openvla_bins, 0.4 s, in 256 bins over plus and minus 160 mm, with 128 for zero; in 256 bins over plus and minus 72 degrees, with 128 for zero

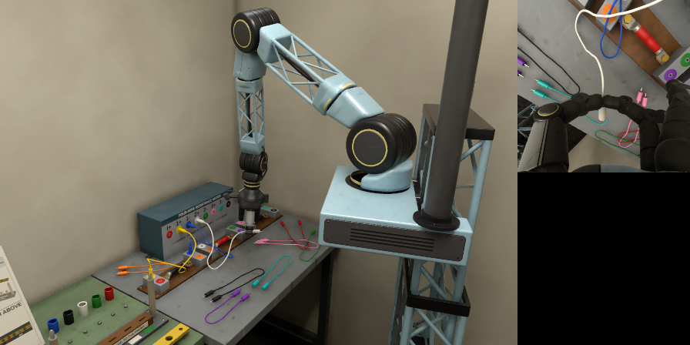R -38 222 1562, -7 95 31, -3 -31 95, 0, tips 0 -12 158, 30 109 168, 0 8 161, -30 109 168. Base. Camera 832, 1 -95 -32

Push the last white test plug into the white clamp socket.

98 121 128 125 136 149 0 128 129 126 128 126 129 128 125 125 128 126 129 128 128 128
